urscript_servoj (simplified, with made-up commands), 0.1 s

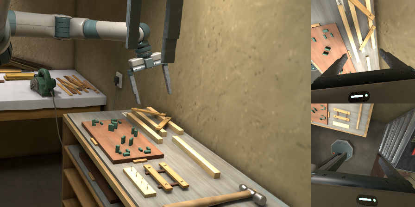R joints 19 118 8 115 -53 103 -154, 341 -498 470, 0 0 -100, 0 -100 0, 128. L joints 84 30 -83 83 79 -77 -47, 756 131 168, 25 -18 -95, 95 -15 28, 128. Torso joints 798. Base. Camera -34 -1132 582, 51 81 -29, 85 -51 9
right: servoj([0.3330, 2.0532, 0.1477, 2.0009, -0.9264, 1.7943, -2.6836])
right: rq_move(0)
left: servoj([1.4689, 0.5200, -1.4426, 1.4417, 1.3803, -1.3356, -0.8253])
left: rq_move(0)
set_torso([0.798])
set_base([0.000, 0.000, 0.0000])

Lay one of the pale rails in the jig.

right: servoj([0.3355, 2.0512, 0.1452, 2.0024, -0.9283, 1.7946, -2.6831])
left: servoj([1.4533, 0.5363, -1.4566, 1.4090, 1.4211, -1.4632, -0.8266])
set_torso([0.799])
set_base([0.000, 0.000, 0.0003])
